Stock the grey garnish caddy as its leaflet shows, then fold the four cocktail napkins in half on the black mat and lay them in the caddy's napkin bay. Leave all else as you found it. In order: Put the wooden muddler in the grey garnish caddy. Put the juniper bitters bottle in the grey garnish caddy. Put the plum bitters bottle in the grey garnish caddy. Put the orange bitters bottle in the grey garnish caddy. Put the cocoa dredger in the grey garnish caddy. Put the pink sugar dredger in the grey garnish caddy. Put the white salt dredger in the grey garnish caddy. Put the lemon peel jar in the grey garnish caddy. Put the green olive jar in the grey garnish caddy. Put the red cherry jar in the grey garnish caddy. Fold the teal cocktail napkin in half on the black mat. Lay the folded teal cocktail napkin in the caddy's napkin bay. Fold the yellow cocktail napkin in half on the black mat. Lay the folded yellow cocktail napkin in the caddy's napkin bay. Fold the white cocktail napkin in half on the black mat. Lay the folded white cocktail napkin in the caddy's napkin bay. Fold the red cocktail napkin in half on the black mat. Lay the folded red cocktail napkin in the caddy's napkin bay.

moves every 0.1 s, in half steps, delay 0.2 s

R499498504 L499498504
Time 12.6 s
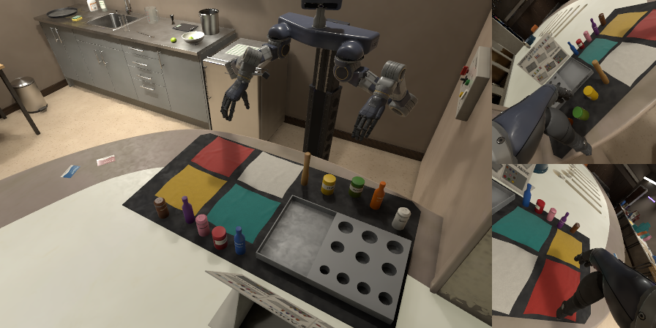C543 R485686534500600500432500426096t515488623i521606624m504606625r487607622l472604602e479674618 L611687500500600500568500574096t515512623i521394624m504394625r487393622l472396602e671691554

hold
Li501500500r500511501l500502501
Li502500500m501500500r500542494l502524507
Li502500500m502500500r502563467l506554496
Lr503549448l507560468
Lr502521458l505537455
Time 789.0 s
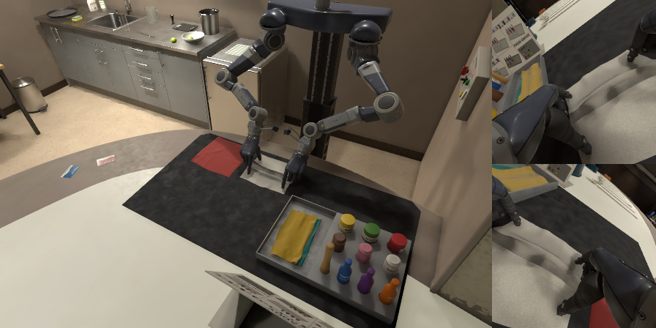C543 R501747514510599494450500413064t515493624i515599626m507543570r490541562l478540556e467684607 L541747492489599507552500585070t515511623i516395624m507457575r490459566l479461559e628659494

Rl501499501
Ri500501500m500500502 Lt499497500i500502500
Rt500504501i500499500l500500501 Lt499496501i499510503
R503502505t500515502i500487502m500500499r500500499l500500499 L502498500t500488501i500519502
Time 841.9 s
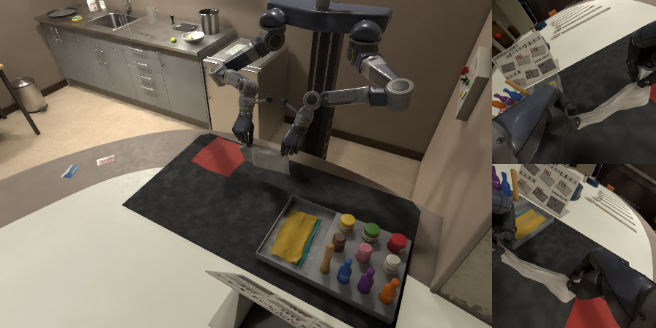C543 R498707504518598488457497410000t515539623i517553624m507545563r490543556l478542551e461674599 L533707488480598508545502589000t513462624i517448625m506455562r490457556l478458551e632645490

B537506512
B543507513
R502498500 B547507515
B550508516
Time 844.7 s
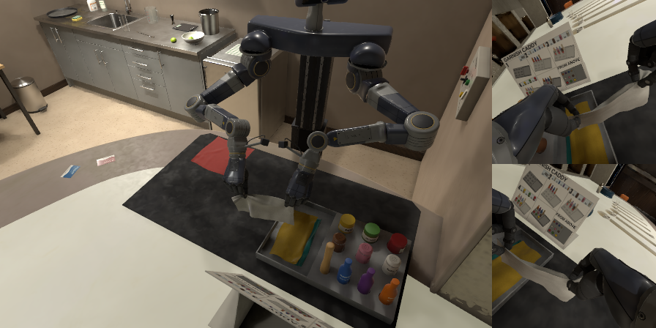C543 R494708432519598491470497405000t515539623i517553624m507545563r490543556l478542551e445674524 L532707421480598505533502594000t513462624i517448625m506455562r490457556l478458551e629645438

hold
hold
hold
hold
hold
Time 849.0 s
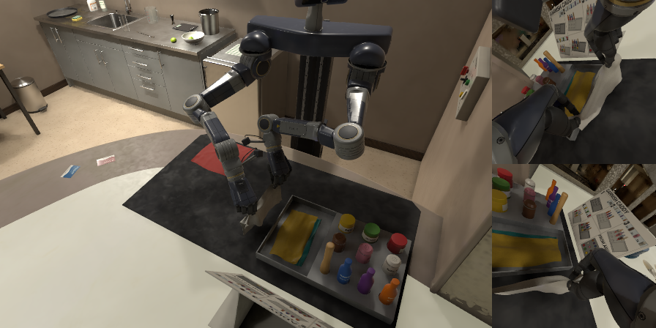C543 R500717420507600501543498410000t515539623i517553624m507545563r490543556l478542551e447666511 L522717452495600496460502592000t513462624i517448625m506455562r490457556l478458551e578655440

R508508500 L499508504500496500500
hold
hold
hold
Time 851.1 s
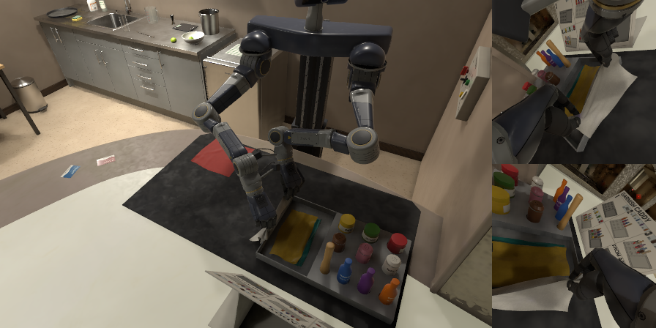C543 R516726411504600500547499412000t515539623i517553624m507545563r490543556l478542551e458669499 L535725445498600496457502590000t513462624i517448625m506455562r490457556l478458551e591657438

R531516487 L529514487
R531516487498500502500 L527516489
R529516487 L525516488500500498500
R527516487 L525516488e521496498
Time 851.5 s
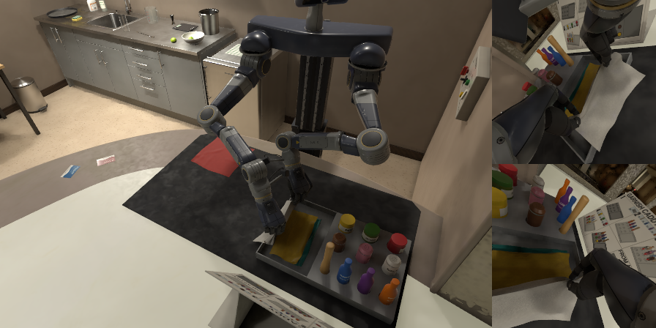C543 R524730407503600500547499412000t515539623i517553624m507545563r490543556l478542551e465669493 L542729441498600497457502590000t513462624i517448625m506455562r490457556l478458551e600658437

R527516487 L525516488e521494498
R527514489 L525516488502500500500e520496500
R527516489500500502500 L522518490
R527516489 L522516490
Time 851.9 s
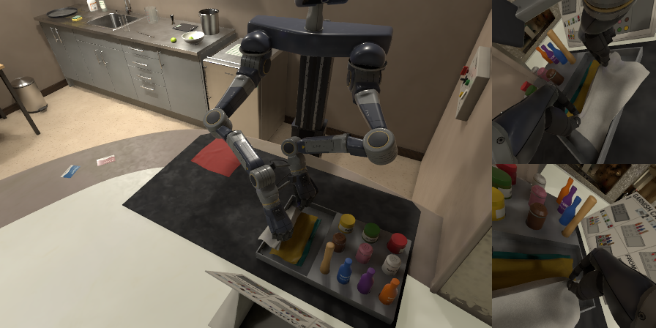C543 R529733404503600500547499412000t515539623i517553624m507545563r490543556l478542551e470670490 L547733438499600497457502590000t513462624i517448625m506455562r490457556l478458551e603657436

R527516489500500502500 L522516490502500500500
R524514490 L520516492
R522512492500500500500 L520514492
R520510493 L518510493
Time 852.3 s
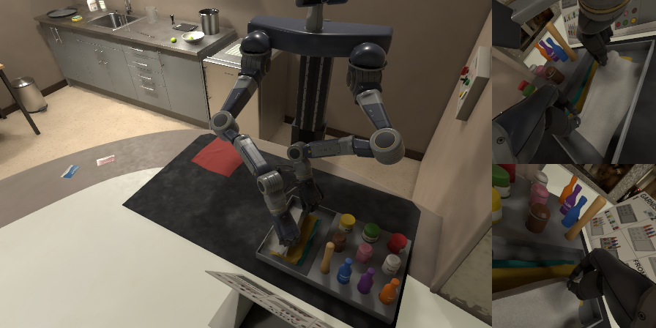C543 R535737401502600500547499412000t515539623i517553624m507545563r490543556l478542551e477670486 L552737435498600499457500590000t513462624i517448625m506455562r490457556l478458551e609657437

R518510493 L516508493
R518510493 L515508495
R518508493 L515508495
R518506493 L513508496
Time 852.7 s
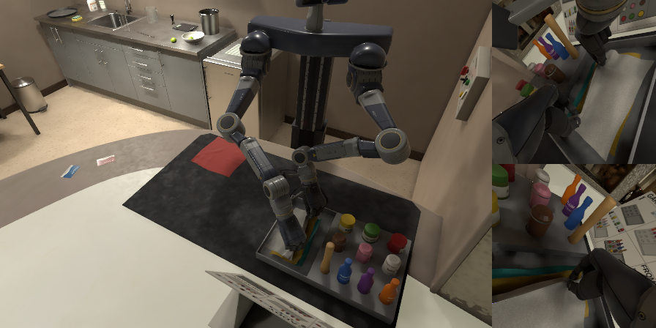C543 R539740398502600501547500412000t515539623i517553624m507545563r490543556l478542551e484671484 L556740433498600499457500590000t513462624i517448625m506455562r490457556l478458551e613658437

R513504494 L511506496
R509502498 L509504498e502494498
R506502499 L504502499
hold
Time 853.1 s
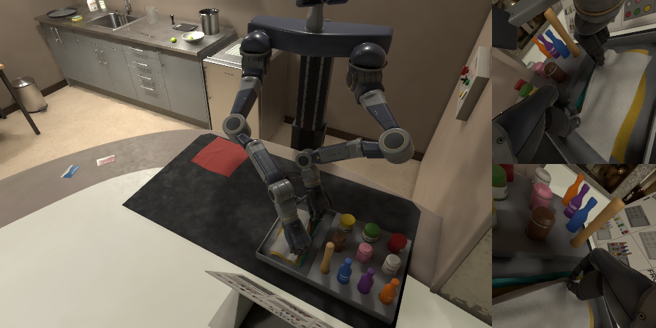C543 R543742396502600501547500412000t515539623i517553624m507545563r490543556l478542551e488671482 L559742431498600499457500590000t513462624i517448625m506455562r490457556l478458551e616657437

R499498504500500500500
hold
hold
hold
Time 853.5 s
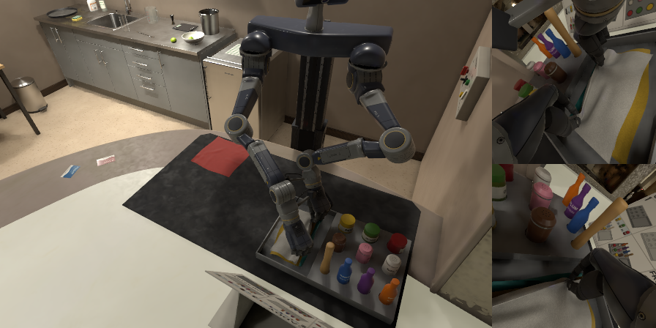C543 R544742396501600501547500412000t515539623i517553624m507545563r490543556l478542551e489671482 L560742431498600499457500590000t513462624i517448625m506455562r490457556l478458551e615657437

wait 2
L497500504
R499496506
hold
R497498504 L499498504
hold
R500498502498500500500t501505499i501496499m500500501r500500501l500500501 L500498502498500498500t502494499i501505498m500500501r500500501l500500501
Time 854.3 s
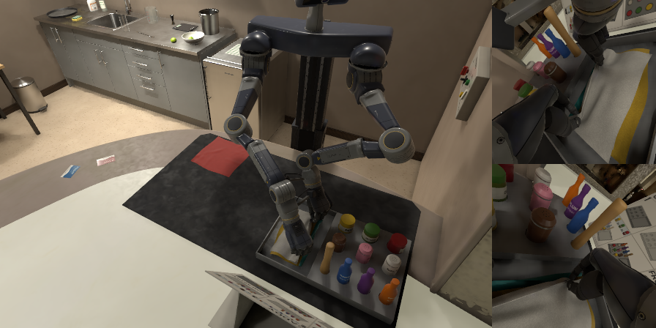C543 R544742396502600501547500412000t515539623i517553624m507545563r490543556l478542551e489671482 L559742431498600499457500590000t513462624i517448625m506455562r490457556l478458551e615657437

R502498500493500497500t501500500i499502500m500500504r500500503e495500503 L502496502493500495500t502499499i500499499m500500502r500502504
R500498500489502494500t500494501i499507501m500499509r500497505l500499504e489504506 L504496503489500494500t502505500i499492500m500501506r500502507l501502504
R498500502487502493500t500492501i498509501m500499506r500498505l501498505 L502498500487500493500t501507501i498490501m500501510r500502508l501502507
R500500502487500493500 L502500500487500493500t500507501l501502506
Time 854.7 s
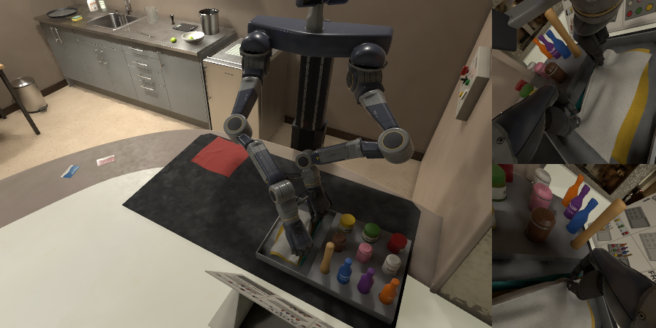C543 R544742395503600497547496412000t515538624i517554624m507544565r490542558l478542552e487671483 L560742431501600496457504590000t514462623i517447625m506455564r490458558l478458552e613657437

R502498502487500493500m500500502r500500502l500500502 L502500500487500493500i499496500m500500505r500501503l500501504
R502498502489500494500t500499500r500500502l500500502 L502500500489500494500t500501500r500500502
R506498503491500494500m500500502r500500502 L504500501491500494500r500500501
R506498503493500497500m499500502r500500502 L508500500493500497500
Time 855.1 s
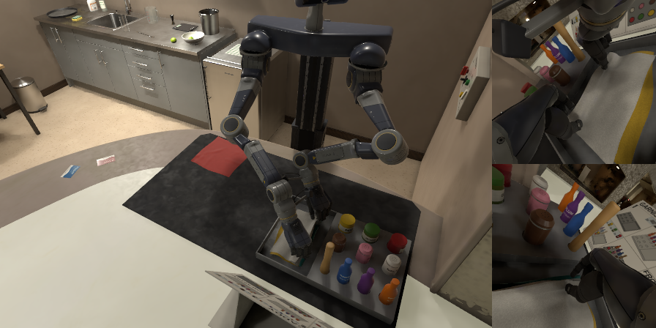C543 R544742394507599489546487412007t515531625i515562625m507544571r490540562l479540557e485673485 L560742430505599487457513589007t515469624i515438626m506457573r490460565l479461559e610659437

R506498501494500497500r500500502l500500501 L511498498494500497500
R508498500496500499500m500500502 L511498496496500499500
R508496500l500499501 L511496496
R506494499 L509494498
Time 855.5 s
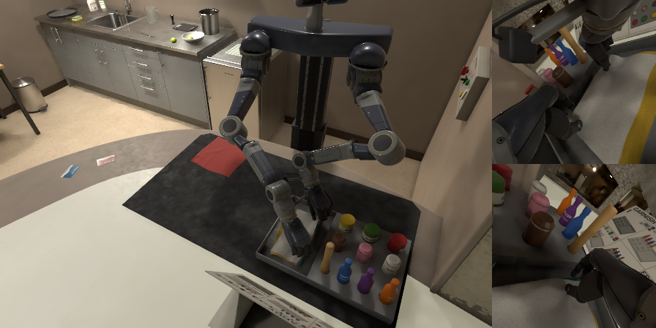C543 R545742394511598483545480413007t515531625i515563625m506543573r490540565l478540558e484675486 L562742429508598482458520588007t515469624i515438625m506456574r490460566l478461559e609659437

R504490501 L506492499
R504486503 L504488501
R499482506 L499482504
R495476507 L493476507e489486496
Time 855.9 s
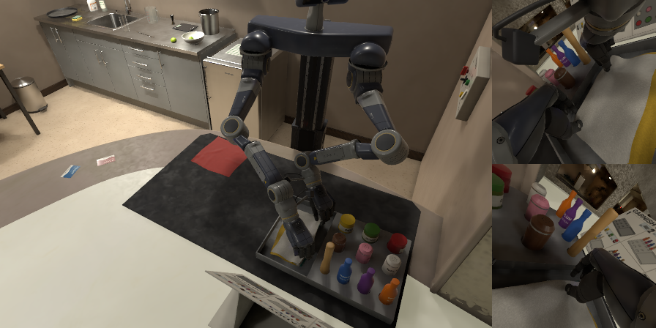C543 R547741393510598483545480413007t515531625i515563625m507543574r490540566l478539559e485675486 L564740428507598481458520588007t515469624i515438625m506456574r490460566l478461559e611658437

R490472508 L486474510e485486495
R486472512 L479474512
R483476513 L479476514
R484480511 L481480513
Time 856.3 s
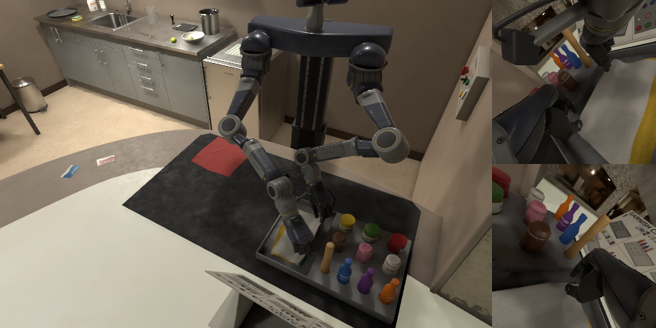C543 R546736394510598482545480413007t515531625i515563625m507543574r490540566l478539559e481674487 L562736429508598481458520588007t515469624i515438625m506456574r490460566l478461559e609656436

R486484510 L486486510
R492490509 L491492506
hold
L500498502
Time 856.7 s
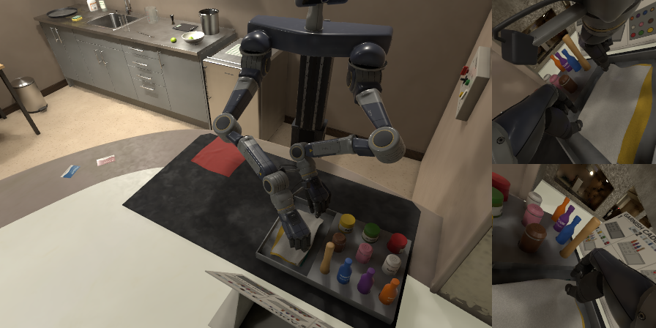C543 R542732395510598482545480413007t515531625i515563625m507543574r490540566l478539559e478673488 L559732431508598481458520588007t515469624i515438625m506456574r490460566l478461559e607656436

hold
hold
hold
R491492506t500496500i500504500e492492499 L497494507500502500500t500505500i500495500
R482486511502502500500t500488500i500512500e481490503 L492486511502504500500t500513500i500487500
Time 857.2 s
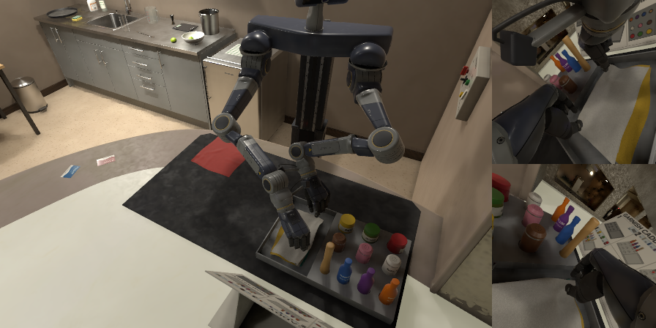C543 R542732396510598483545480413007t515531625i515563625m507543574r490540566l478539559e477673488 L558732431508598481458520588007t515469624i515438625m506456574r490460566l478461559e606656436

R468478516504506499500t500480500i500520500e474494509 L485478514504506503500t500521500i500479500
R459472521506506499500t500480500i500520500e467492514 L481472517503506505500t500520500i499480500
R451466523506508501500e460488517 L478468518503508505500i500488500
R446468527508510501500e459488521 L476468520506510503500
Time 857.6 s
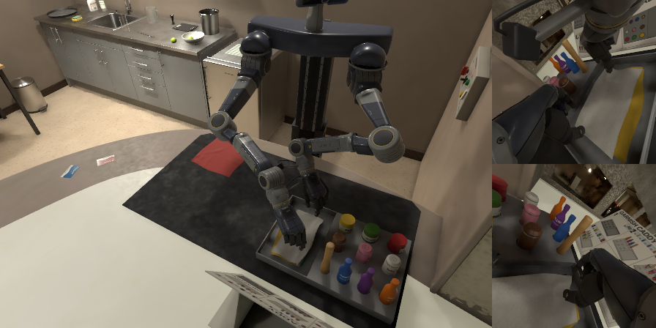C543 R537729398510598484543482412030t515516625i515579626m506544575r490540566l478539559e473672489 L556728433505598483460518590032t515485625i515421625m506456574r490460566l478461559e606654436

R446472528508510500500e461492523 L479472516506512503500
R450476529506510499500e465494524 L481478513505512505500
R454484530506512501500e469496525 L486484510503512505500
R456486528506514499500 L491486506503514505500
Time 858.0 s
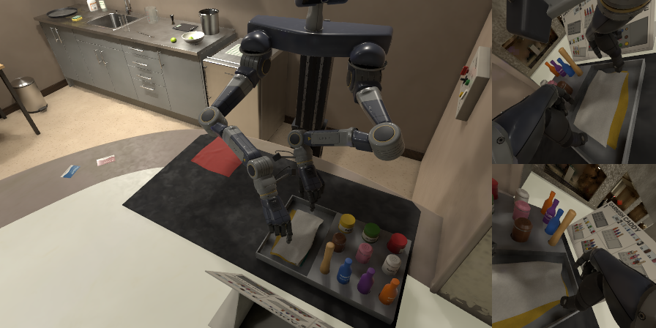C543 R524722404509599489536486408044t515506625i515587625m506544575r490540566l478539559e462670496 L550722437501599487468513594045t515494624i515413625m506456574r490460566l478461559e606651435

R458490531506516499500 L493490503504516503500
R457490533504518499500 L494490501504518503500
R459492535504520499500 L494492497503520505500
R458492537504520499500e476504532 L495492495503522505500
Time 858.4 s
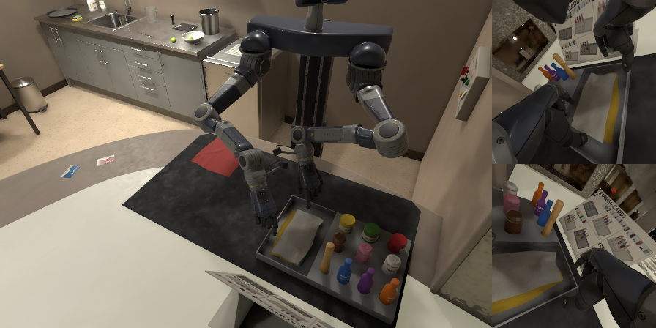C543 R514719411508599492524490403044t515506625i515587625m506544575r490540566l478539559e456671503 L548719437497599489479510597045t515494624i515413625m506456574r490460566l478461559e609647434

R460492539504520499500 L493492493504522503500e527472499
R462494540504522499500 L492494490504522503500e522470500
R468496541504520499500 L492496488502520502500
R470498539504520499500 L490496490502520502500
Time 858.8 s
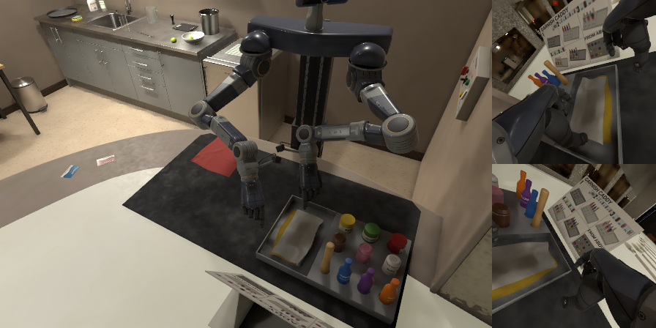C543 R507718418509599493510492401044t515506625i515587625m506544575r490540566l478539559e452672509 L547718436493600493493507600045t515494624i515413625m506456574r490460566l478461559e613643434

R473500538502520498500 L488498490502520502500
R474502540502518498500 L486502489502520502500
R476504542502520498500 L486504487504520503500
R478506543502522498500 L482506486504520503500
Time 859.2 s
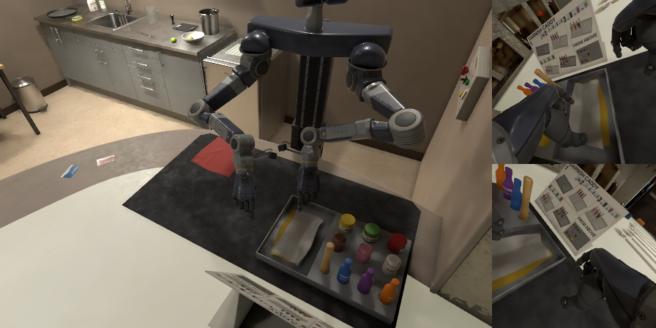C543 R499718427509599494493494400044t515506625i515587625m506544575r490540566l478539559e449677520 L544718433491599496511505599045t515494624i515413625m506456574r490460566l478461559e618639435

R482508543502520498500e498514534 L480508486502520502500
R482510543502520498500 L480510486502522502500
R484512540502520498500 L480510488502520502500e500492500
R489510537502518498500 L479508490502518502500e498494500
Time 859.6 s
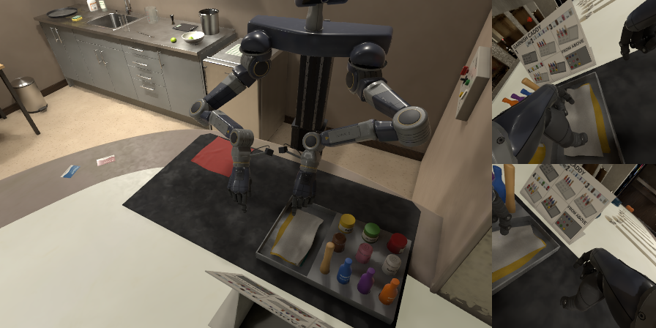C543 R495720436510599493477496403044t515506625i515587625m506544575r490540566l478539559e448681528 L539720429489599499526503596045t515494624i515413625m506456574r490460566l478461559e620638435

R492510533502516498500 L481508490502516502500e492494499
R493508527500514498500 L485508493502514502500e492496499
R496506520500508498500 L489504496500510500500e496502499
R498502512500506500500 L492502499500506500500e500506500
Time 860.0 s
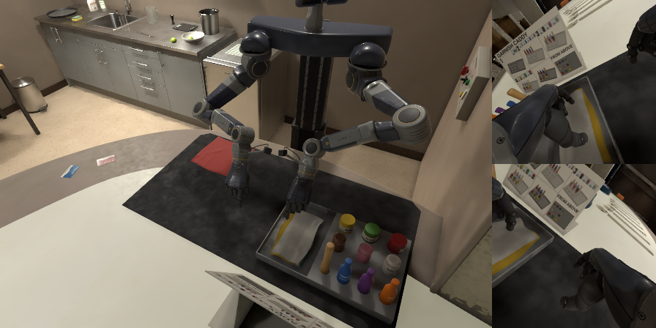C543 R492722443511599493465497406044t515506625i515587625m506544575r490540566l478539559e450685535 L535722427488599502538503592045t515494624i515413625m506456574r490460566l478461559e619636435

R501502506 Le498502500
R501500504
L502500500
hold
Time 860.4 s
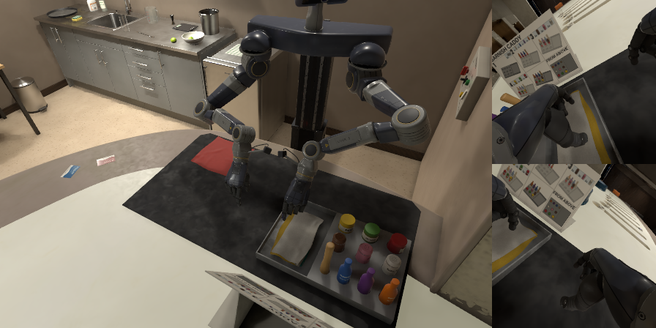C543 R492723444511599493462497407044t515506625i515587625m506544575r490540566l478539559e451686536 L534723427488599503541502591045t515494624i515413625m506456574r490460566l478461559e619637435

hold
hold
R502500500
L504498501
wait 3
B498498500
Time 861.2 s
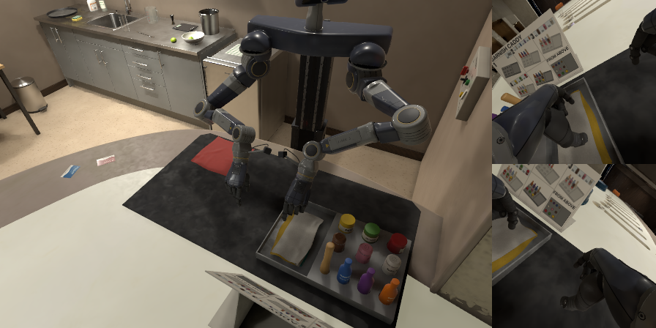C543 R492723444511599493462497407044t515506625i515587625m506544575r490540566l478539559e451686536 L534723426488599503541502591045t515494624i515413625m506456574r490460566l478461559e620636435

B494494498
B487487496
R499498508500500500500 B480479494
B474473492
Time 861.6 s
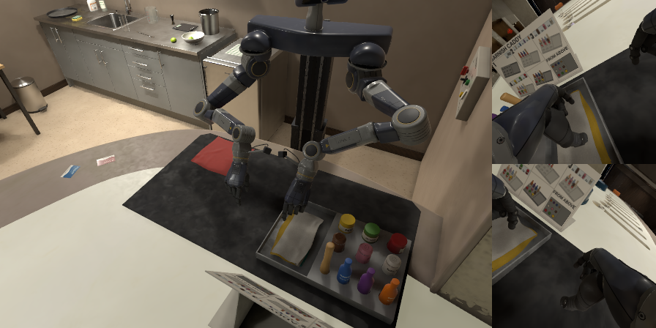C543 R492723445511599493462497407044t515506625i515587625m506544575r490540566l478539559e450686538 L533723427488599503541502591045t515494624i515413625m506456574r490460566l478461559e619636436

B468467490
B463462489
B459458488
B456456487
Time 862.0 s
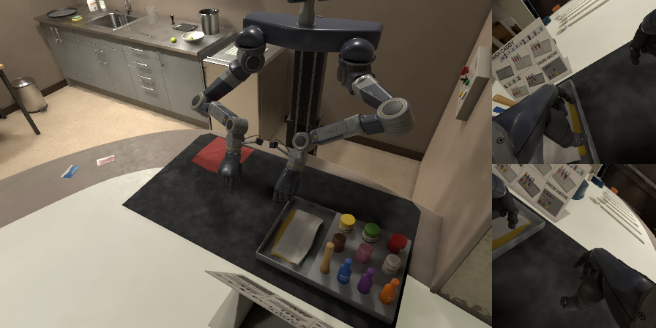C543 R483723461510599493460498408044t515506625i515587625m506544575r490540566l478539559e443686555 L524723443488599503543502590045t515494624i515413625m506456574r490460566l478461559e610636449

B454454487
R502498502 B452452486
B452451486
B453453486
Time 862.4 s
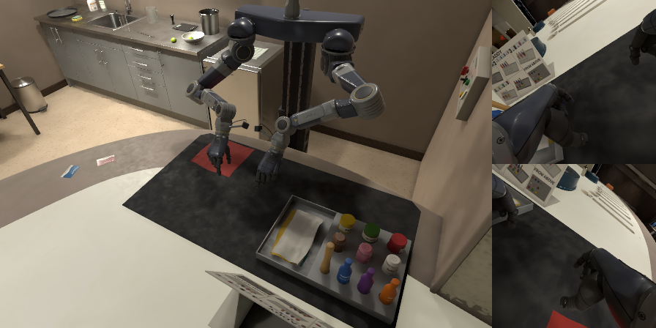C543 R469723489510599492457498410044t515506625i515587625m506544575r490540566l478539559e433686584 L509723469488599503546502589045t515494624i515413625m506456574r490460566l478461559e595636472

B456455487
B459458488
B462462489
B467467490
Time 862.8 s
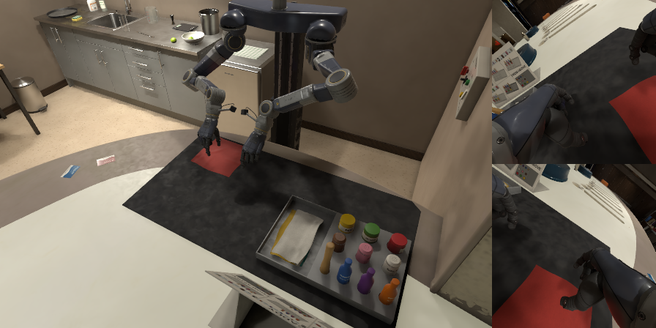C543 R453723524510599492452497412044t515506625i515587625m506544575r490540566l478539559e421686623 L492723502489599504550503586045t515494624i515413625m506456574r490460566l478461559e577636503

L504500499 B473472492
B479478494
B485485496
B492492498
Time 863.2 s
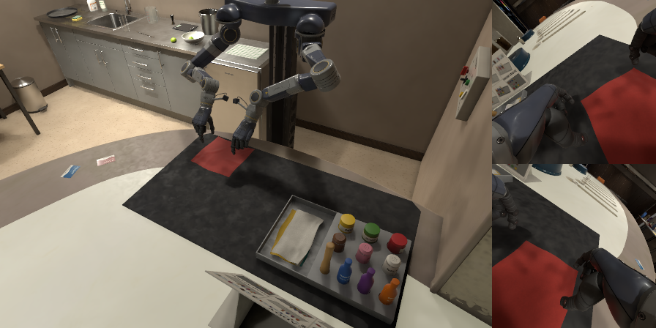C543 R445723543510599491450497413044t515506625i515587625m506544575r490540566l478539559e417686639 L484723520489599504553503585045t515494624i515413625m506456574r490460566l478461559e570636516

hold
hold
hold
hold
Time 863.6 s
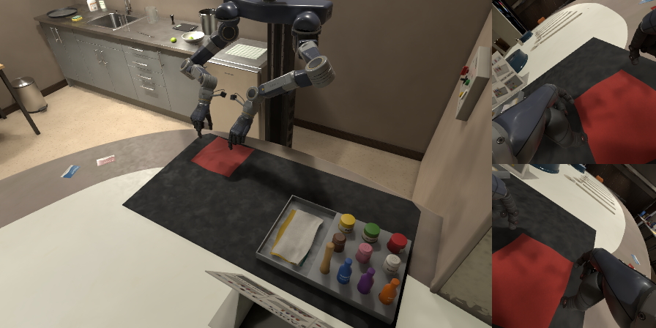C543 R443723549510599491450497414044t515506625i515587625m506544575r490540566l478539559e415686645 L481723526489599504553502585045t515494624i515413625m506456574r490460566l478461559e568637522

L500496508
hold
hold
hold
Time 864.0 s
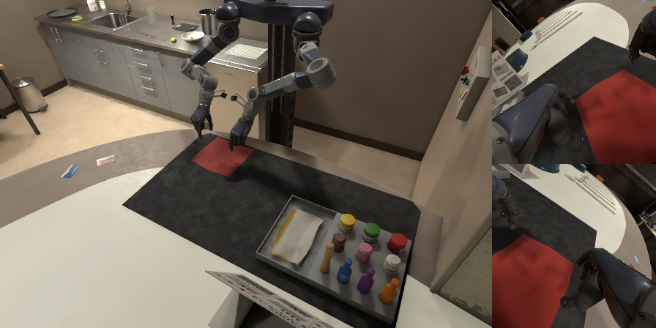C543 R443723549509599492450497414044t515506625i515587625m506544575r490540566l478539559e415686646 L482723525489599504553502585045t515494624i515413625m506456574r490460566l478461559e568636522

hold
hold
R502502502 L502502502
R501506504 L502506502
